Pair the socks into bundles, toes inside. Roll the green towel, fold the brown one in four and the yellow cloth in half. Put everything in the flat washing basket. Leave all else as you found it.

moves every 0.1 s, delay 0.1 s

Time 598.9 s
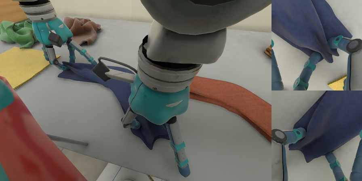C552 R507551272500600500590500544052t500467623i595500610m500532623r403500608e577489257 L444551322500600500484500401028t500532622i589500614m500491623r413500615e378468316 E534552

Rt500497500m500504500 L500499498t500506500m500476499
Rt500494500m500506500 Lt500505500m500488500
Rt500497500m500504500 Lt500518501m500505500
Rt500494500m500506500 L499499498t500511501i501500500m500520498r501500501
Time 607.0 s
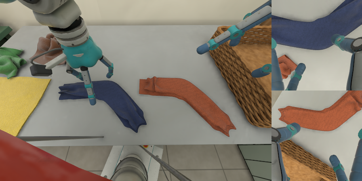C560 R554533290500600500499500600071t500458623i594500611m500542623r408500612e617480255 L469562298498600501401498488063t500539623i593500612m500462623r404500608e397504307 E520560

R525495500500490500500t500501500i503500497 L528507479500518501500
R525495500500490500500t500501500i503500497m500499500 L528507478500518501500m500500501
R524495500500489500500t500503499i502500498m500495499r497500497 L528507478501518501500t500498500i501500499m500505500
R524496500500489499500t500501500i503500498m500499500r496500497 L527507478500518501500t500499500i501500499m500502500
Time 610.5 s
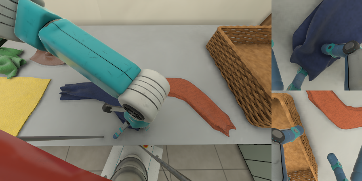C560 R582529292500600500447500585060t500463624i596500609m500536623r408500612e631471238 L500591273495600506435492575006t500512616i592500612m500493613r410500613e442518303 E520560

L498499501502500502500t500495500i495500504m500504501r506500504
L499499501502500502500t500499502i494500504m500498504
L498498502502500502500t500500502i494500504m500496505r506500504
L498498502502500502500t500499502i497500502m500497505r505500503
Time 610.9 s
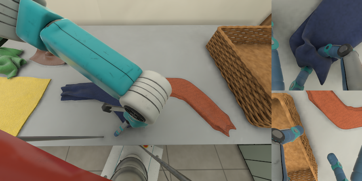C560 R582529292500600500447500585060t500463624i596500609m500536623r408500612e631471238 L500591274492599508435489575003t500511619i587500616m500495615r415500617e443518303 E520560

L498499501503500502500t500500502i501500499m500497504r502500501
L498499501503500502500t500501502i507500495m500496503r493500496
L498499501503500503500t500503502m500494503r489500493
L499499501504499503500t500501502i511500491m500496503r487500490
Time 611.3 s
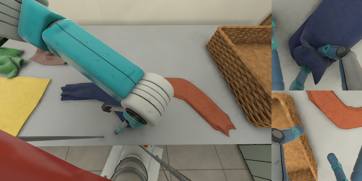C560 R582529292500600500447500585060t500463624i596500609m500536623r408500612e631471238 L498590275489599513436483575008t500512621i587500616m500490621r414500617e445518303 E520560

L499499501505499504500t500498500m500499501
L498499501506500505500t500493497i502500498m500506497r497500497
L498499501507500506500t500500501i501500499m500498502r497500497
L499499501508500507500t500499500i501500499m500500501r496500496
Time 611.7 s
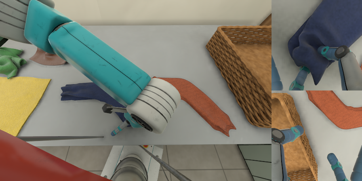C560 R582529292500600500447500585060t500463624i596500609m500536623r408500612e631471238 L498590276482596520437473572005t500509621i594500610m500491621r408500612e449518301 E520560

L500499500506500505500t500493496i499500501m500510494r497500498
Lt500499501i502500498m500500502r495500496
L499499500t500496498i500500501m500506497r497500497
Lt500503502i501500499m500496503r498500498
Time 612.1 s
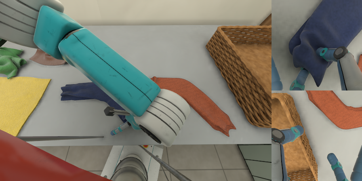C560 R582529292500600500447500585060t500463624i596500609m500536623r408500612e631471238 L497590276477594527438465570003t500508621i594500610m500492621r406500611e452519300 E520560

Lt500497501i501500499m500502502r498500498
hold
Lt500495500m500503501r497500497
Lt500493499m500505501
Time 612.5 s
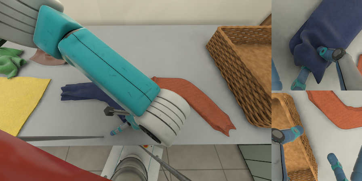C560 R582529292500600500447500585060t500463624i596500609m500536623r408500612e631471238 L497590276477594527438465570003t500509624i596500609m500493623r406500611e452519300 E520560

Lt500497499m500507502
Lt500490495i500500501m500510495r498500498
Lt500478487i497500502m500523482r499500500
Lt500468478i495500504m500532468r502500502
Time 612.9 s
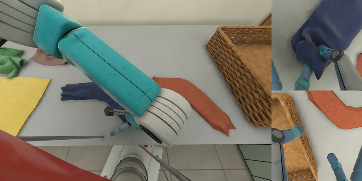C560 R582529292500600500447500585060t500463624i596500609m500536623r408500612e631471238 L498590276477594527438465570001t500511626i596500608m500496625r407500611e452519300 E520560

Lt500468476i495500504m500535466r505500504
Li495500504
Li495500504r506500504
L499498500497500497500i494500504r504500503
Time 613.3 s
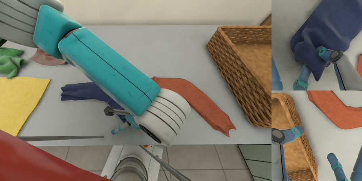C560 R582529292500600500447500585060t500463624i596500609m500536623r408500612e631471238 L497590276477594527438465570000t500508625i591500613m500495624r410500614e452519300 E520560

L498495501493500494500i494500504r503500502
L497493502490500492500i494500504r504500502
L497492503489500491500i494500503r502500501
L497492503490500491500i494500503r503500502
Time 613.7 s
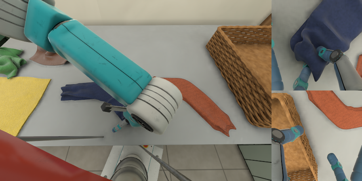C560 R582529292500600500447500585060t500463624i596500609m500536623r408500612e631471238 L497589277484597518436476573000t500508625i584500617m500495624r415500618e446517303 E520560

L497493503490501491500i494500503r504500502
L497493502489500491500r504500502
L496494503489500491500i496500502r502500501
L496494503489500491500r502500501
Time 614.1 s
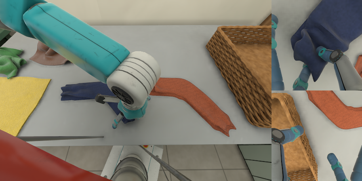C560 R582529292500600500447500585060t500463624i596500609m500536623r408500612e631471238 L496586278497600503434496575000t500508625i578500621m500495624r420500620e435515308 E520560

L496494503489500491500r503500501
L496494503489500491500r502500501
L496495503489500490500r502500501
L495495504489500490500r502500501
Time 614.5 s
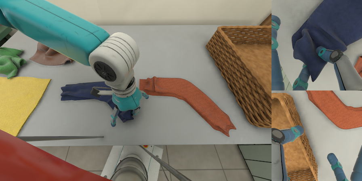C560 R582529292500600500447500585060t500463624i596500609m500536623r408500612e631471238 L495583279513598484436520574000t500508625i575500622m500494624r422500621e420512310 E520560

L495496504489500491500
L496496504489500491500
L496497504489500490500t500470478
L495498505490500491500
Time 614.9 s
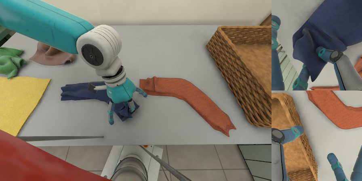C560 R582529292500600500447500585060t500463624i596500609m500536623r408500612e631471238 L494582281527591469440541569000t500507625i575500622m500494625r424500622e411509310 E520560

L494500505491500492500
L495501504491500492500
L496501504491500492500
L495501504491500493500
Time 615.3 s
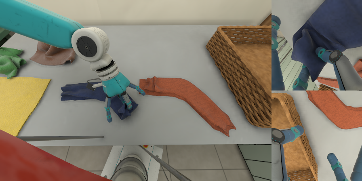C560 R582529292500600500447500585060t500463624i596500609m500536623r408500612e631471238 L492582283538582457446557562000t500507625i575500622m500493625r424500622e405509308 E520560

L495501504491500492500
L495501505492500492500
L495501505492500492500
L495502504493500494500
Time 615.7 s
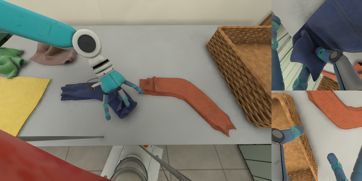C560 R582529292500600500447500585060t500463624i596500609m500536623r408500612e631471238 L490582285547571447453570554000t500506625i575500622m500493625r424500622e401511304 E520560

L495504504495500496500
L494506505496500497500
L494507505496500497500
L496505503
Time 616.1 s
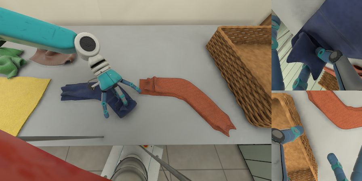C560 R582529292500600500447500585060t500463624i596500609m500536623r408500612e631471238 L488585287551563442458577548000t500506624i575500622m500493625r424500622e401514301 E520560

hold
hold
hold
L501498498
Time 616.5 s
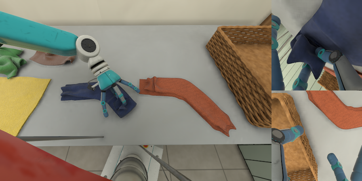C560 R582529292500600500447500585060t500463624i596500609m500536623r408500612e631471238 L487586288552562441459578546000t500506624i575500622m500493625r424500622e401515301 E520560

L502498498t500475482i503500499m500534472r497500498
L502498498t500489492i512500494m500517487r489500494
L501497498t500498497i513500493m500504496r484500490
L501496498t500509499i513500491m500493498r486500491
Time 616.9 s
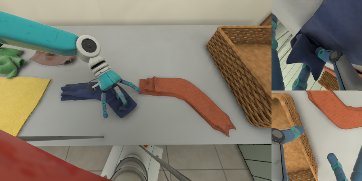C560 R582529292500600500447500585060t500463624i596500609m500536623r408500612e631471238 L488585287552562441459578547001t500506624i582500619m500492625r418500619e401515301 E520560

L500496499t500504499i510500493m500498498r489500492e500497503
L500496499t500512500i509500493m500490499r493500494e500497503
L500496500t500504500m500495500e500498502
L498496502t500507500m500492500r499500499
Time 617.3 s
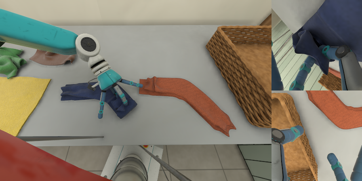C560 R582529292500600500447500585060t500463624i596500609m500536623r408500612e631471238 L488584287552562441459578547018t500516623i596500609m500485622r406500610e401514302 E520560

L495495505501500500500m500495501r497500497
L492494508t500505500m500494500r497500497
L490494510501500501500t500504500r497500497
L490494510501500501500t500504500m500496500r497500497
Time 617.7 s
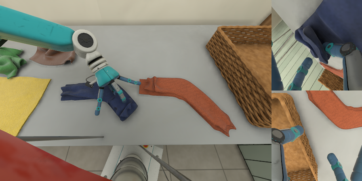C560 R582529292500600500447500585060t500463624i596500609m500536623r408500612e631471238 L485582290551563442458578547029t500521623i596500609m500479623r406500611e399511302 E520560

L492493508502500502500t500504500m500495500
L496492505504500503500
L498490502506501505500t500504500m500495500
L498489501506500506500
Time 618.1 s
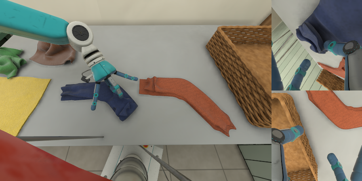C560 R582529292500600500447500585060t500463624i596500609m500536623r408500612e631471238 L483580293549567445456574551037t500525623i596500609m500475623r406500611e397509304 E520560

L499487501506500506500t500504500m500496500
L499486501507500505500e500483511
L500484500507500505500t500504500m500496500e501482512
L500484500507500506500
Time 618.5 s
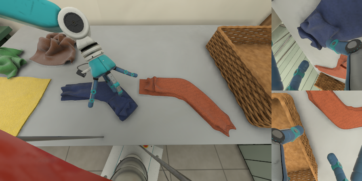C560 R582529292500600500447500585060t500463624i596500609m500536623r408500612e631471238 L482575294542576452450564558045t500529623i596500609m500471623r406500610e396502308 E520560

L500484499506500505500
L500489499504500503500
hold
hold
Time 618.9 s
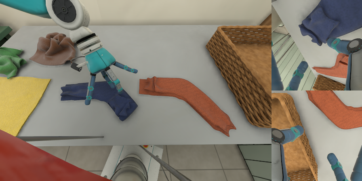C560 R582529292500600500447500585060t500463624i596500609m500536623r408500612e631471238 L482570294538582458446557562050t500532623i596500609m500469623r406500610e396496312 E520560

hold
L506500492505500505500
L512501486510499510500
L514502484512499511500
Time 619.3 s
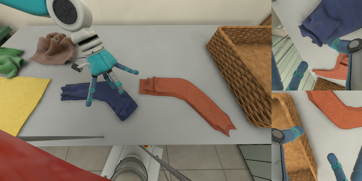C560 R582529292500600500447500585060t500463624i596500609m500536623r408500612e631471238 L484571291533586461443551565050t500532623i596500609m500468623r406500610e398496312 E520560

L513503485512499511500
L512504486513499511500
L512504487513499511500
L511505488513499511500
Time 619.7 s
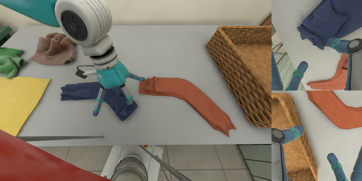C560 R582529292500600500447500585060t500463624i596500609m500536623r408500612e631471238 L490573285517597481435525572050t500532623i596500609m500468623r406500610e415501316 E520560

L509505489512498511500
L507506491512498511500
L506507492513499511500
L505507494513499511500
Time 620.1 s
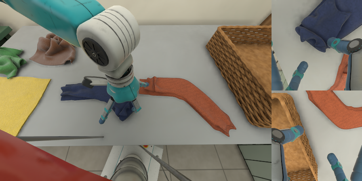C560 R582529292500600500447500585060t500463624i596500609m500536623r408500612e631471238 L492576282502600497431504572050t500532623i596500609m500468623r406500610e426505315 E520560

L503507496512499511500
L501508498507500507500
L500509499
L499510499
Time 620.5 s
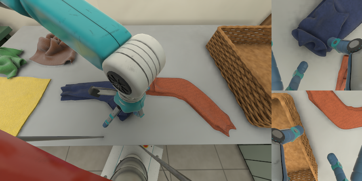C560 R582529292500600500447500585060t500463624i596500609m500536623r408500612e631471238 L493580281490599510431485571050t500532623i596500609m500468623r406500610e439508313 E520560

L499510499
L499512500
L499513500
L498513501
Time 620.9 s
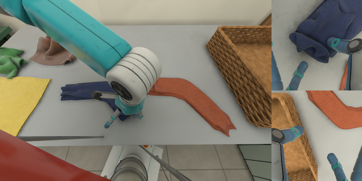C560 R582529292500600500447500585060t500463624i596500609m500536623r408500612e631471238 L493586281490599510431486571050t500532623i596500609m500468623r406500610e439511310 E520560

L498512501t500498500m500502500r498500498
L498507502501500500500t500496499i499500500m500506499
L498502501502500501500t500497500i500500499m500503500
L497500502t500497499i499500500m500505499
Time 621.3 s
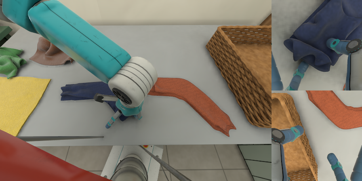C560 R582529292500600500447500585060t500463624i596500609m500536623r408500612e631471238 L492590282490599511431485571044t500529623i595500609m500472622r406500611e439512310 E520560

L498499502501500501500t500490497i498500502m500513496r500500499
L498499502502500502500t500483493m500524490r502500502
L498499501502500502500t500482492i495500504m500524488r505500504
L498499501502500502500t500484493i495500504m500521489r505500504
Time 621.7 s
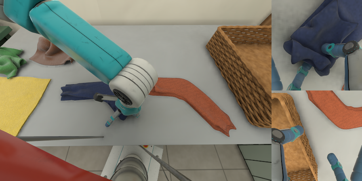C560 R582529292500600500447500585060t500463624i596500609m500536623r408500612e631471238 L491590283487598513432481571008t500513617i593500611m500492615r409500614e439512309 E520560

L498498501503500502500t500507507i503500497m500489509r494500495
L498498501503500502500t500508505i504500497m500491507r493500494
L498499501503500503500t500498500i499500501m500503500r496500497
L499499501503500503500t500501502i503500498m500495503r497500497
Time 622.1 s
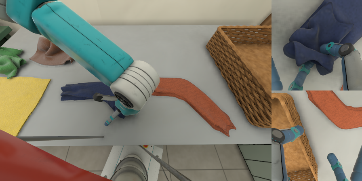C560 R582529292500600500447500585060t500463624i596500609m500536623r408500612e631471238 L491590284483597517433476570015t500516621i594500610m500488620r406500610e441512309 E520560

L499499501504500503500t500499503m500497504
L498499501505500504500t500497501i502500498m500496502
L498499501505500505500t500497501i501500499m500500502
L498499501506500506500t500496499m500503499
